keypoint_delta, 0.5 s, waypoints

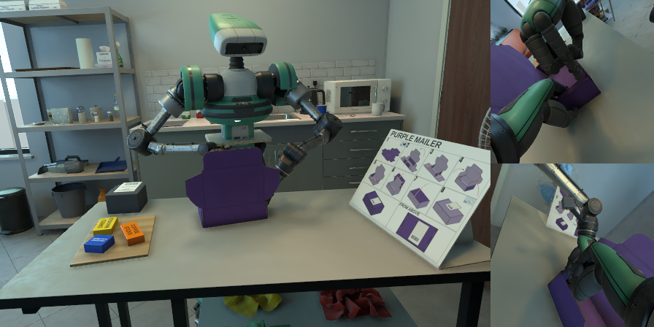R 9 378 1110, 37 90 -21, 79 -43 -44, 0, tips 21 44 80, 17 48 125, 6 44 74, -10 40 66, -22 39 60. L 39 439 1056, -7 100 -2, 98 7 17, 3, tips 16 -42 122, 22 -61 125, 4 -60 124, -12 -60 121, -27 -60 109. Base. Camera 456, -1 25 97, 100 5 0

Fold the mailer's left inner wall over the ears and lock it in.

R501518495493503504494504503t500500500i499501501m500500500r500500500l500500500 L500499499503501501494500500t500502500i500498500m500498500r500499500l500499500 B500500500
